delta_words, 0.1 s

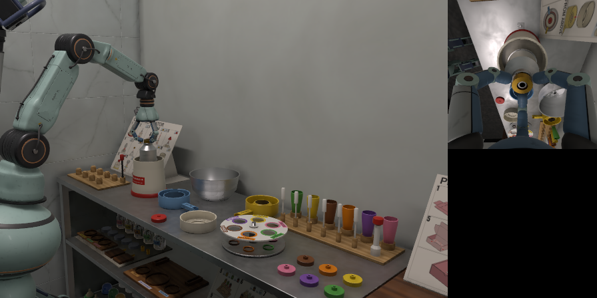R -313 344 1781, 0 100 0, 99 0 17, 38, tips 0 -27 132, 23 14 133, -23 14 133. Base. Camera 567, 0 20 98, 100 -1 0

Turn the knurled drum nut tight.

R right 0 ccw 26 close 1t500499500i500500500m500500500 B500500500
